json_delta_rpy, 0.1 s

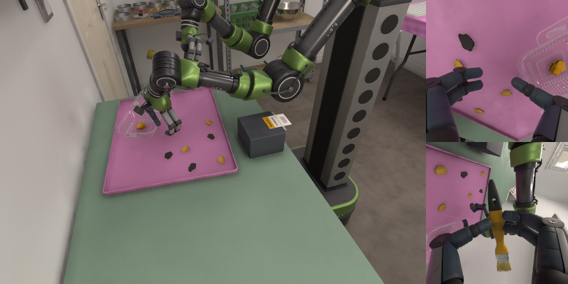R 551 75 1048, 14 91 -39, -31 42 85, 15, tips 0 -16 129, 12 16 130, -12 16 130. L 680 175 891, 1 0 -100, 54 -84 1, 44, tips 0 31 130, 12 -30 131, -12 -29 131. Base. Camera 663 900 1411, -14 -75 -64, -97 25 -7

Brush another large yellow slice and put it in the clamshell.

{"right": {"grip": 0.00, "index": {"index_x": 0.0, "index_y": -1.3, "index_z": -1.3}}, "left": {"position": {"x": -10.6, "y": 13.4, "z": -4.3}, "rotation": {"roll": 0.1, "pitch": -0.1, "yaw": 1.2}}}
